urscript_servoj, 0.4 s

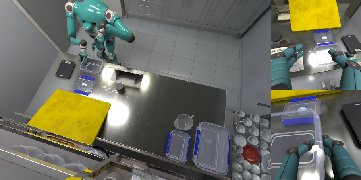R joints 51 11 -45 104 1 -95 150, 520 32 909, 72 8 -69, 4 -100 -7, 0, tips 0 -8 145, 12 6 146, -12 6 147. L joints 58 69 -4 127 70 -99 135, 476 271 1181, 72 -13 -69, -17 -99 1, 69, tips 0 44 145, 12 -42 146, -12 -42 146. Torso joints 479. Base. Camera 1113 895 2246, -33 -14 -93, -31 95 -4
servoj([0.8984, 0.1867, -0.7862, 1.8197, 0.0200, -1.6557, 2.6176]) # right
rq_move(255) # right
set_thumb([0.000, -0.008, 0.145]) # right
set_index([0.012, 0.006, 0.146]) # right
set_middle([-0.012, 0.006, 0.147]) # right
servoj([1.0072, 1.2083, -0.0699, 2.2216, 1.2232, -1.7262, 2.3486]) # left
rq_move(115) # left
set_thumb([0.000, 0.044, 0.145]) # left
set_index([0.012, -0.042, 0.146]) # left
set_middle([-0.012, -0.042, 0.146]) # left
set_torso([0.479])
set_base([0.000, 0.000, 0.0000])

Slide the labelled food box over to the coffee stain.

servoj([0.8823, 0.2112, -0.7741, 1.8472, 0.0261, -1.6552, 2.6059]) # right
rq_move(254) # right
set_thumb([0.000, 0.011, 0.134]) # right
set_index([0.012, -0.008, 0.139]) # right
set_middle([-0.012, -0.011, 0.138]) # right
servoj([1.0082, 1.2087, -0.0705, 2.2222, 1.2231, -1.7270, 2.3495]) # left
rq_move(114) # left
set_thumb([0.000, 0.043, 0.146]) # left
set_index([0.012, -0.043, 0.146]) # left
set_middle([-0.012, -0.043, 0.146]) # left
set_base([0.000, 0.000, -0.0001])
